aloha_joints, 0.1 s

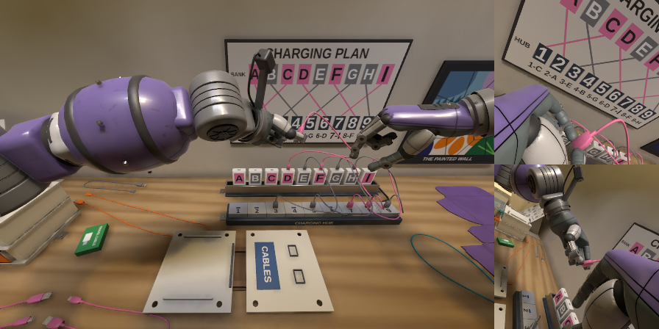R joints 142 80 -94 108 133 -52 -40, 492 -229 265, 21 35 -91, 45 79 41, 13, tips 15 27 125, 15 66 125, 7 44 74, -10 40 66. L joints 125 28 -79 110 54 -56 137, 559 -118 277, 10 -90 -43, -94 -23 26, 4, tips 18 -33 107, 18 -59 107, 6 -45 63, -10 -43 55. Torso joints 340. Base. Head 0 33. Camera 200 0 440, 84 0 -54, 0 -100 0
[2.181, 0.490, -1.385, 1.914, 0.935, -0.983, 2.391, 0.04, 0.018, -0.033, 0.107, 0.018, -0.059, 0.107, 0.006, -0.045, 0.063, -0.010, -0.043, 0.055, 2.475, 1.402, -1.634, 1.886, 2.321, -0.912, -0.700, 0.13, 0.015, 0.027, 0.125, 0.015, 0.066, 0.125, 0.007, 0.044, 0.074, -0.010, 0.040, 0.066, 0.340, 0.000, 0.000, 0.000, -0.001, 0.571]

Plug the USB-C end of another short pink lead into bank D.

[2.084, 0.513, -1.414, 1.888, 1.128, -0.776, 2.149, 0.00, 0.019, -0.041, 0.104, 0.020, -0.051, 0.103, 0.006, -0.045, 0.063, -0.010, -0.043, 0.055, 2.473, 1.378, -1.636, 1.924, 2.285, -0.869, -0.642, 0.13, 0.015, 0.027, 0.124, 0.015, 0.067, 0.126, 0.007, 0.043, 0.074, -0.010, 0.040, 0.066, 0.341, 0.000, 0.000, 0.000, -0.001, 0.571]
